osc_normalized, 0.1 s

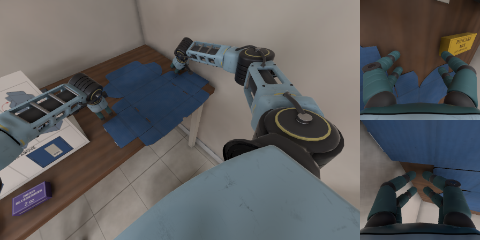R 668 -486 807, 54 -25 -80, 6 96 -26, 11, tips 19 -15 131, 19 12 130, -19 14 131, -19 -14 131. L 643 -9 817, 50 5 -87, 86 10 50, 77, tips 19 48 131, 19 -46 131, -19 -46 131, -19 48 131. Base. Head -39 55. Camera 108 -46 1293, 44 -36 -82, -63 -78 0

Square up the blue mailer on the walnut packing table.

[0.000, 0.000, 0.000, 0.000, 0.000, 0.000, 0.77, 0.000, 0.000, 0.000, 0.000, 0.000, 0.000, 0.000, 0.000, 0.000, 0.000, 0.000, 0.000, 0.000, 0.000, 0.000, 0.000, 0.000, 0.000, -0.44, 0.000, 0.000, 0.000, 0.000, 0.000, 0.000, 0.000, 0.000, 0.000, 0.000, 0.000, 0.000, 0.000, 0.000, 0.000, 0.000, 0.000]
